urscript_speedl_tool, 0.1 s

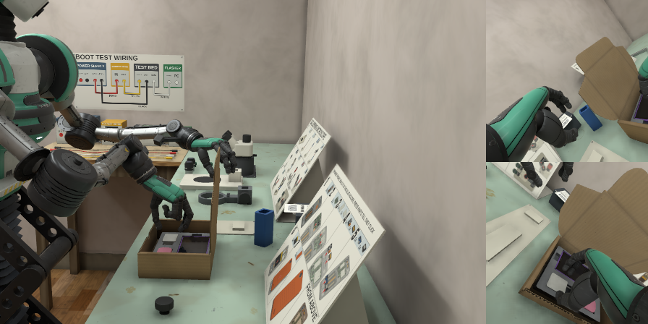R -171 438 1218, 0 100 0, 100 0 -2, 41, tips 15 18 124, 23 74 125, 6 73 126, -10 40 66, -22 40 59. L -46 338 1372, 47 79 -40, -60 61 51, 40, tips 15 -19 124, 24 -74 125, 6 -74 126, -10 -40 66, -22 -39 59. Base. Camera 1285, 1 22 98, 100 -2 0

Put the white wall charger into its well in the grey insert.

speedl(in_tool([0.004, -0.009, -0.009, 0.00, 0.00, 0.00]), a=5) # right
rq_move(148) # right
set_thumb([0.000, 0.000, 0.000]) # right
set_index([0.000, 0.000, 0.000]) # right
set_middle([0.001, 0.003, 0.009]) # right
set_ring([0.000, 0.000, 0.000]) # right
set_little([0.000, 0.000, 0.000]) # right
speedl(in_tool([0.000, 0.000, 0.000, 0.00, 0.00, 0.00]), a=5) # left
rq_move(147) # left
set_thumb([0.000, 0.000, 0.000]) # left
set_index([0.000, 0.000, 0.000]) # left
set_middle([0.000, 0.000, 0.000]) # left
set_ring([0.000, 0.000, 0.000]) # left
set_little([0.000, 0.000, 0.000]) # left
set_base([0.000, 0.000, 0.00])
